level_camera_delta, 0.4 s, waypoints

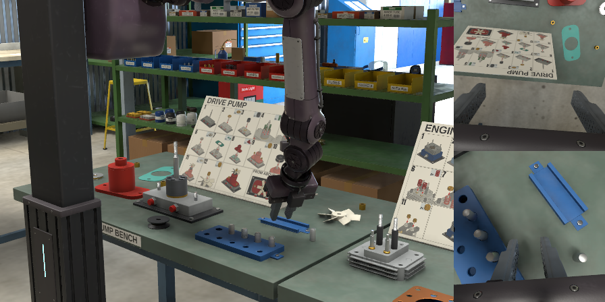R 125 501 1453, -18 84 52, 95 0 33, 27. L -44 24 1960, 0 100 0, -74 0 68, 110. Base. Camera 574, 0 23 97, 100 1 0

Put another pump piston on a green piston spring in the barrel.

R419499520468460483500 L500500500500500500500 B500500500
